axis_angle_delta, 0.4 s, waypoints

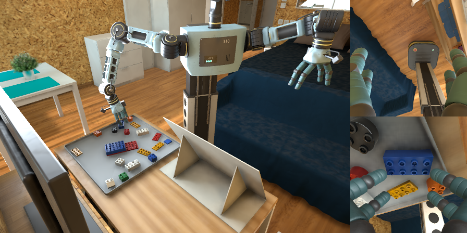R 18 -517 36, 1 28 -96, -100 2 0, 54, tips 19 -35 118, 19 35 118, -19 35 118, -19 -35 118. L 509 214 393, 0 0 -100, 0 -100 0, 112, tips 19 66 131, 19 -66 131, -19 -66 131, -19 66 131. Base. Camera 1164 -471 733, -83 19 -52, 23 97 -2

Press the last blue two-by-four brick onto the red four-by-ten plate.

right position: 0.0 0.0 -1.0; rotation: -0.92 0.37 0.15 0.3; gripper: 5.4; thumb: 0.0 -0.1 0.0; index: 0.0 0.0 0.0; middle: 0.0 0.0 0.0; ring: 0.0 0.0 0.0
left position: 0.0 0.0 0.0; rotation: -0.34 -0.94 0.01 0.1
base: 0.0 0.0 0.0
